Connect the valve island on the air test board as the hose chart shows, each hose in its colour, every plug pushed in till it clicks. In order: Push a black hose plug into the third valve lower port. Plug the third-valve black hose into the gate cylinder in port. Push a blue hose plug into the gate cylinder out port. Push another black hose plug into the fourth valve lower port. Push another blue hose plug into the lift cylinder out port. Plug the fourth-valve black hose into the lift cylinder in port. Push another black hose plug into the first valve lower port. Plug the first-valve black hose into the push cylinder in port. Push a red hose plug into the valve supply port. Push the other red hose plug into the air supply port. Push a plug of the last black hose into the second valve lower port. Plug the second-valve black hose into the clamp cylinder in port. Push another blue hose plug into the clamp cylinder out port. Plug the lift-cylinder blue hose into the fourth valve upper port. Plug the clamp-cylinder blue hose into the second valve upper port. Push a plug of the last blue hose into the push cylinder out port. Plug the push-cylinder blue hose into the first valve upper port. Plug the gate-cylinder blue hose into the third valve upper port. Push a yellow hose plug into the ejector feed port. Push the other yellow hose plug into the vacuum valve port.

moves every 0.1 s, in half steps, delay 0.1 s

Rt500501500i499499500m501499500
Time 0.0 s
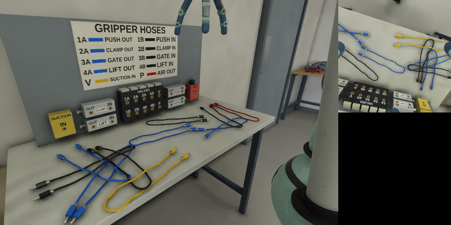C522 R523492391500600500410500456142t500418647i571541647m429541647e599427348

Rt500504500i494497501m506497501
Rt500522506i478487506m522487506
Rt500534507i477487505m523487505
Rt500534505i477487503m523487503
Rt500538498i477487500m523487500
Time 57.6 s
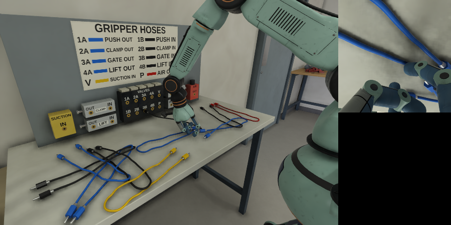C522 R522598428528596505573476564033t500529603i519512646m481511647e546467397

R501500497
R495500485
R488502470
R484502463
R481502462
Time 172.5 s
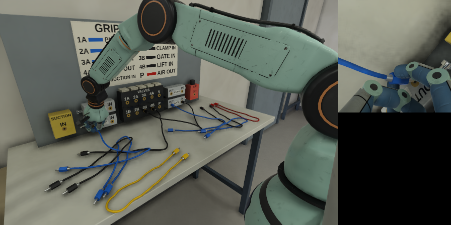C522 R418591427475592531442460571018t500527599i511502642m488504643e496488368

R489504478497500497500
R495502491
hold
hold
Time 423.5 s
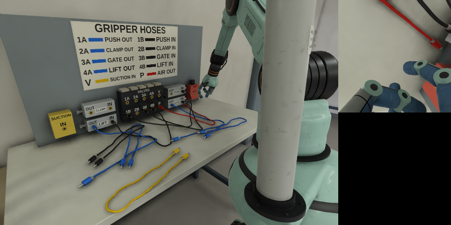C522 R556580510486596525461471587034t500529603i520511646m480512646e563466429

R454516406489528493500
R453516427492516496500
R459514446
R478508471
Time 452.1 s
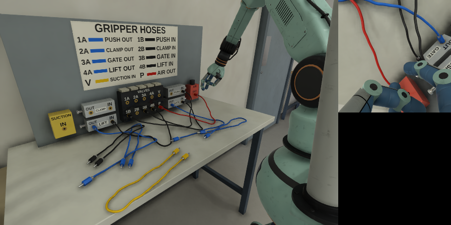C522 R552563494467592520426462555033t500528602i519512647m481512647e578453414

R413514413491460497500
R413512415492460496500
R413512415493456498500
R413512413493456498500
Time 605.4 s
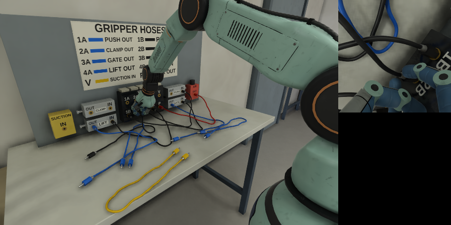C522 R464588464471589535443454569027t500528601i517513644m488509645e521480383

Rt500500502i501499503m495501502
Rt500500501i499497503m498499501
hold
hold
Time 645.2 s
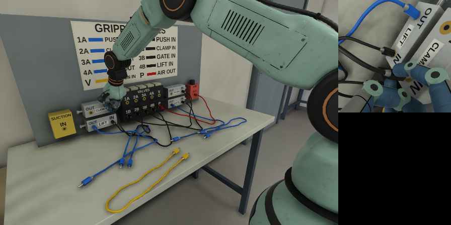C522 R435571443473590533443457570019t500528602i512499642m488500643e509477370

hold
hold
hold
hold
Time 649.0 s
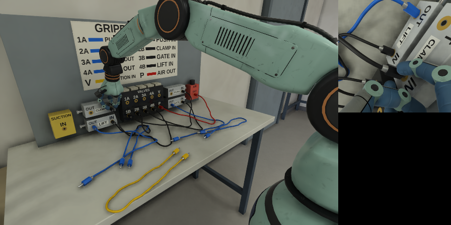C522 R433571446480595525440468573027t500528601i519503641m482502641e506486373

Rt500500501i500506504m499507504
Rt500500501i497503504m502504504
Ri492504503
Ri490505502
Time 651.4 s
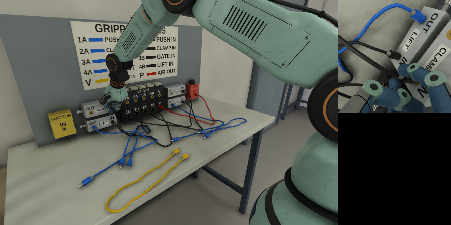C522 R437573440471589535444455569019t500528602i511506647m489506647e510473368

Ri485493494m511495496
Ri484493492m515494493
Rt500500499i481493489m518494491
Rt500500498i481494489m520495489
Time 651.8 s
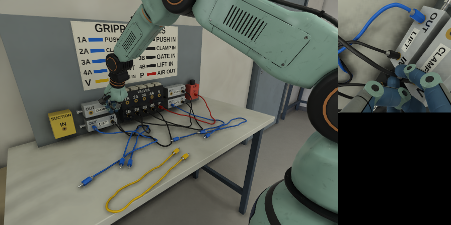C522 R437573441471589535444455569016t500528602i509504648m490503648e510473368

Ri480495489m521496489
Ri480496488m522497488
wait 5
R499498503
R496496508
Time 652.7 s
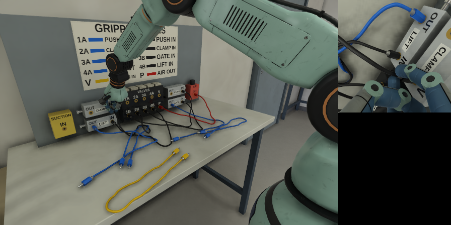C522 R437573441471589535444455569016t500528601i510504648m491504648e510473368

R493494511
R490492514
R487492517
R487494517
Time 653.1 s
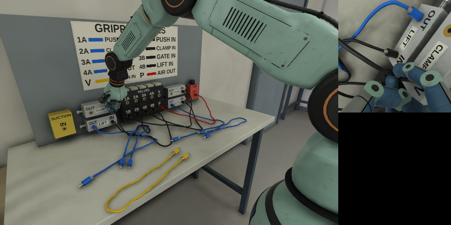C522 R436572442472589535444455569015t500528600i510500646m492499646e510474369

R487496519t500500501i493507499m504508499
R488498521t500500502i491512500m506514500
R487500519503500501500i490514500m504515501
R487502517m504515501
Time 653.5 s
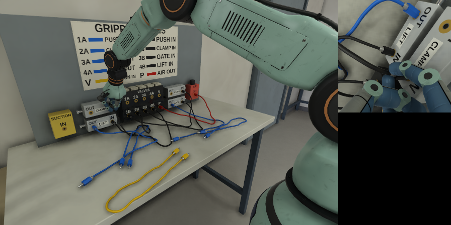C522 R435571444472590534443456570018t500528601i510494644m491495644e509477370

R485502513m505515501
R485498511t500500499m506514502
R487496513
R490494514
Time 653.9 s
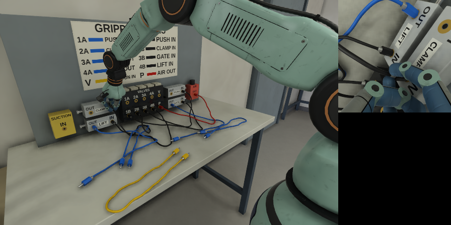C522 R434571444472590534443456569017t500528602i509495644m489497645e509478370

hold
hold
R497498505
R506502494
R511504488
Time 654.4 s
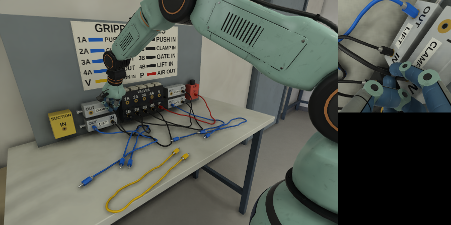C522 R434571444472590535443456569016t500528601i509497645m490498646e509477370

R511504488t500500501m506502498
R508502493i491506497m510497495
Rt500500499i491506497m515492491
R502500499i490506497m515490491
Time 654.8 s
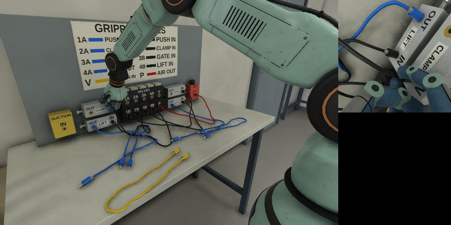C522 R436572441471589535444455569020t500528602i509508648m490508648e510473369

Ri490506497m514491492
Ri508504500m499502497
Ri509504499m493506499
Rt500500501i509504499
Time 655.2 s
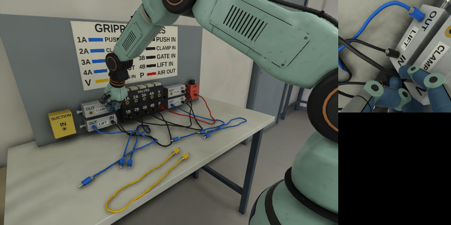C522 R437572441471589535444455569020t500528601i511510648m491507647e510473369

Ri507503499m489507501
Rt500500502i503500500m493502501
Rt500500501i500498500m496500501
Rm499498501
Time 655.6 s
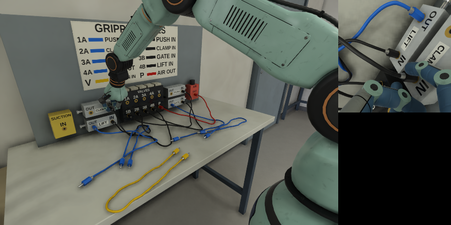C522 R437572441471589535444455569034t500528602i520514647m482514646e510473368

Rm500498500
Ri500499499
hold
hold
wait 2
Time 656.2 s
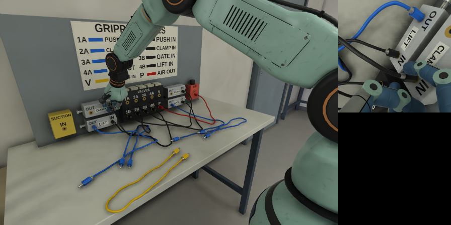C522 R437572441471589535444455569033t500528602i519511646m481511647e510473368

R517484475500488494500
R533466447502474487500
R537462433505452475500
R535472432504430467500
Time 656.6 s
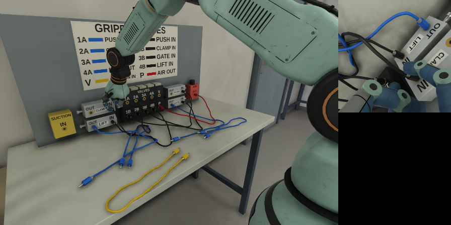C522 R441567434473591533432458560033t500528602i520511646m481511647e513467365

R531480435503418465500
R528486438502414468500
R524492439499414471500
R521496443498414473500
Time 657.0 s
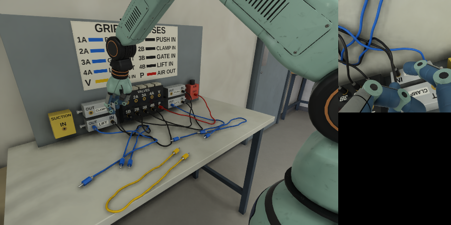C522 R448563419479596521403478506033t500528602i520511646m481511647e517458360

R519500443494412477500
R519500443494412481500
R519502443491412484500
R520504445489414487500
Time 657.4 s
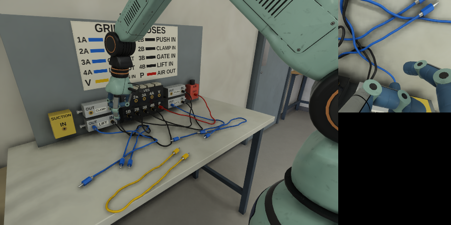C522 R452563406486599506418492444033t500528602i520511646m481511647e519455357

R520512445486414490500
R518522446483414493500
R517540448480412496500
R514556453479418499500
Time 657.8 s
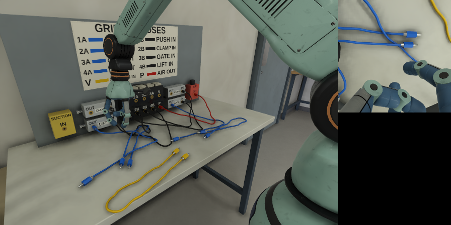C522 R456567393494599489469488406033t500528602i520511646m481511647e518456357

R512568465481440500500
R508570474487462498500
R506544487494482500500
R503514495
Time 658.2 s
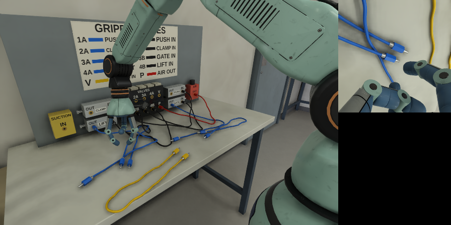C522 R459581386503597476507476403033t500528602i520511646m481511647e511464361

hold
hold
R490524482508504499500
R482550466519506500500
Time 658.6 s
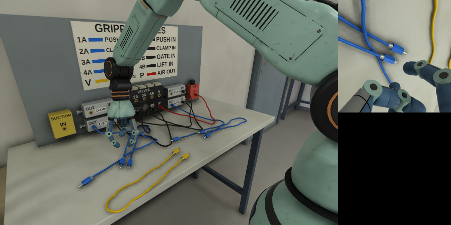C522 R459582385502597477508477403033t500528602i520511646m481511647e511465361

R479560463523508501500
R483558468520508502500
R491550480513504502500
R498538492
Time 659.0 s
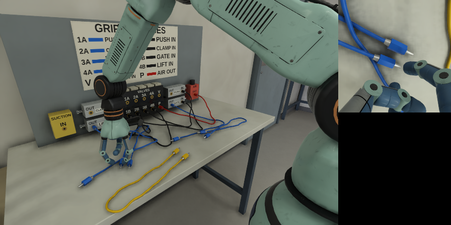C522 R455595378501600491503491400033t500528602i520511646m481511647e505467356

R504520499
R511506501
R515498501
R515498501
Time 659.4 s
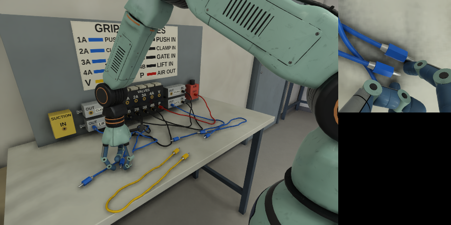C522 R456599378501600493503492400033t500528602i520511646m481511647e504469356

R504500507
R494500513
R490500514
R492500515
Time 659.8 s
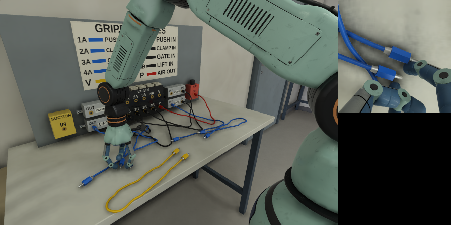C522 R457599380501600492503492400033t500528602i520511646m481511647e504469357

R495502518
R497502522
R497500524
R499500523
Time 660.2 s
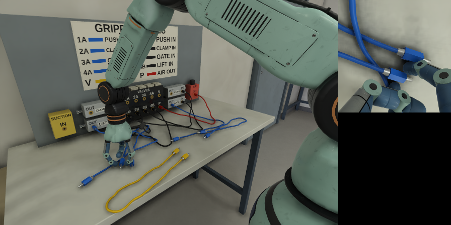C522 R456599384501600492503492400033t500528602i520511646m481511647e504471359

R501500515
hold
hold
hold
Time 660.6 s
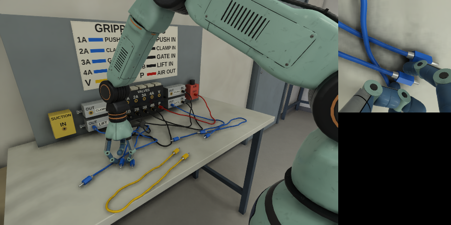C522 R456599387501600492503492400033t500528602i520511646m481511647e504472360

R500500500
hold
Ri492495499m509495498
Ri487492493m513492493
Ri487492493m513492493
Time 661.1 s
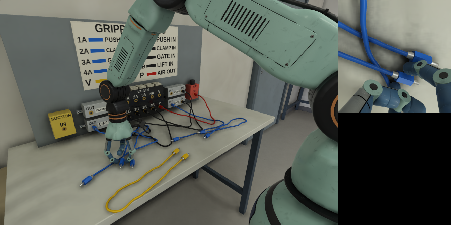C522 R456599387501600492503492400031t500528602i518510646m482510646e504472360

Ri487493493m513493493
Ri485496492m515496492
Ri484499492m515498492
hold
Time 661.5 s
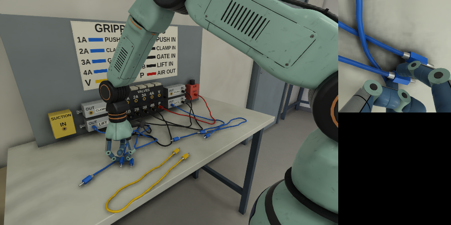C522 R456599387501600492503492400022t500528602i514504643m487503644e504472360

Rt500500498
Rt500499497i485499493m515499493
hold
hold
R500494500t500501502
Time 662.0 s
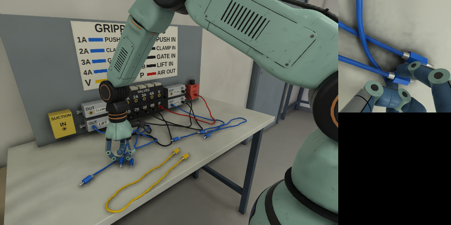C522 R456599387501600492503492400021t500528600i513504643m486504643e504472360

R500486500
R500476500t500501502
R500470500t500500501
R500480500
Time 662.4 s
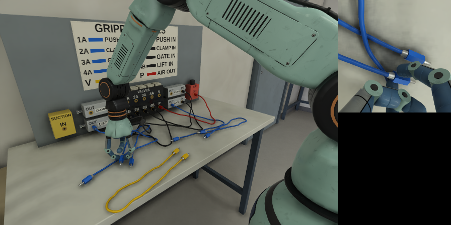C522 R456596387501600492503492400022t500528602i513504643m486504643e505470359

R500494500t500500499
hold
hold
Ri489497499m512497499
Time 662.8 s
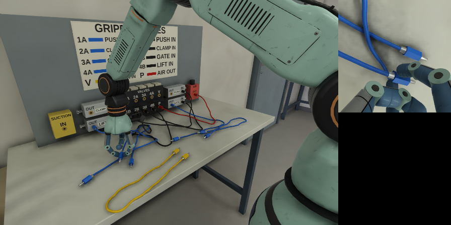C522 R456593387501600492503492400022t500528601i513504643m486504643e506468359

Ri485496494m518494490
Rt500500501i484495493
Ri483496491
Ri485497493m514498492
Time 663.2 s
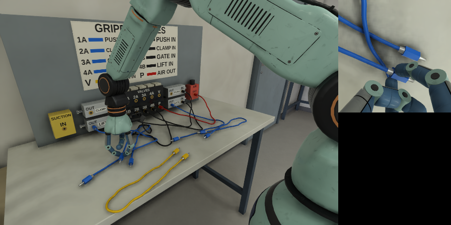C522 R456593387501600492503492400018t500529602i512502644m489501643e506468359

Ri485498493
Rm515499492
hold
hold
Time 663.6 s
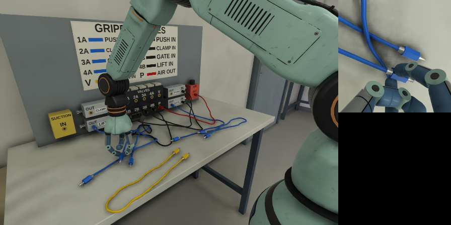C522 R456593387501600492503492400018t500528602i512502644m489501643e506468359

R500510500t500499497
R500520500t500499498
R501522502
R501518502
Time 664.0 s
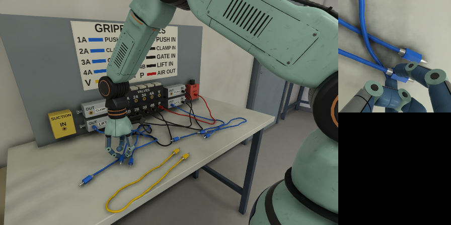C522 R456596387501600492503492400018t500528600i512502644m489501643e506470359

R500510500t500500501
hold
hold
hold
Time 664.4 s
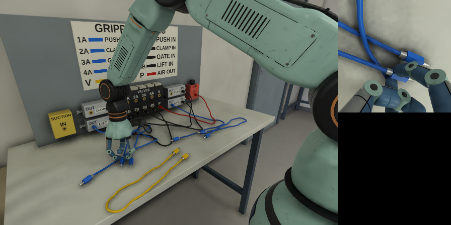C522 R456598387501600492503492400018t500528601i512502644m489501643e505471360

hold
hold
hold
Rt500500499i503503499m497503499
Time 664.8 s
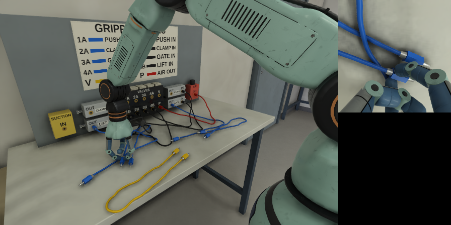C522 R456598387501600492503492400018t500528601i512502644m489501643e505471360

Ri506504499m494504499
Rm494503499
Rt500500501i506503499m494503499
Ri507506502m492507502
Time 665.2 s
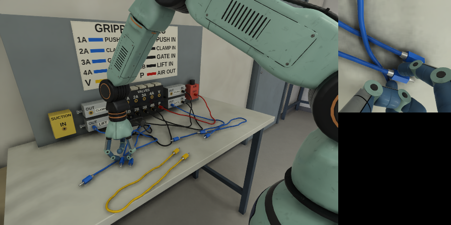C522 R456598387501600492503492400025t500528600i517505643m484504642e505471360

Rt500500502i504505503m496506504
Ri502504503m499505503
Rm501502502
hold
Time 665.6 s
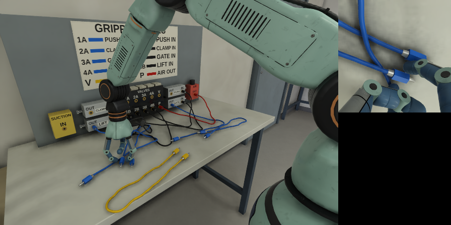C522 R456598387501600492503492400034t500528602i521511646m479511645e505471360

Ri499500500
hold
hold
hold
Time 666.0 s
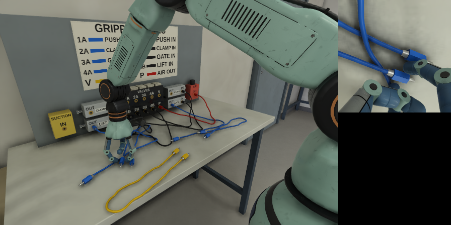C522 R456598387501600492503492400033t500528602i520511646m479511646e505471360

Ri500501501m501500501
hold
R499500503
R497502505i499500500
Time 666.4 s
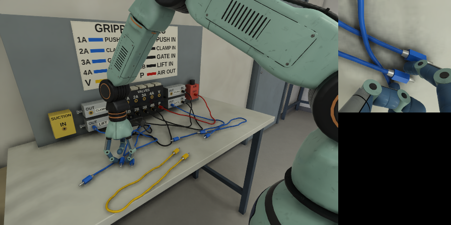C522 R456598387501600492503492400034t500528602i520512647m480511647e505471360

R498504507
R500504506
R500504506
hold
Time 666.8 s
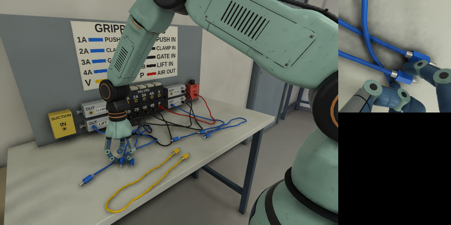C522 R455598388500600492503492400033t500528602i520512647m480512647e505472360

Rm500499500
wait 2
R501504502502500499500i493496500m507494500
Ri487492494m512491494
Ri487492493m512490493
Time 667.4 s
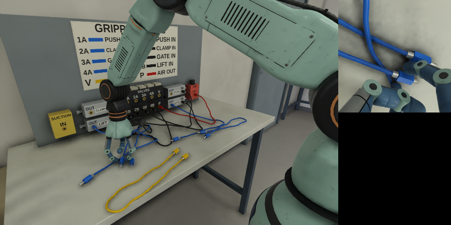C522 R455598388500600493503493400032t500528602i519511647m481513647e505472361

R500500500i487493493m513492493
Ri486496492m513494492
Ri484498492m514496492
Ri485500492
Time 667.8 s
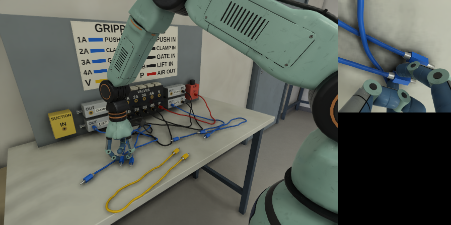C522 R455599388500600493503493400021t500528602i513503643m486505644e505472361

Rt500500499m514498493
Rt500500498i486500493
Rm515498493
hold
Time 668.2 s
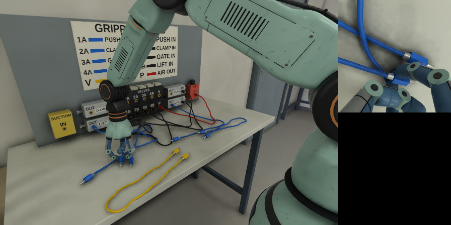C522 R455599388501600493503493400021t500528601i512504643m485504644e504472361

hold
R500482487496502499500
R498462469487504500500
R494458443473508500500
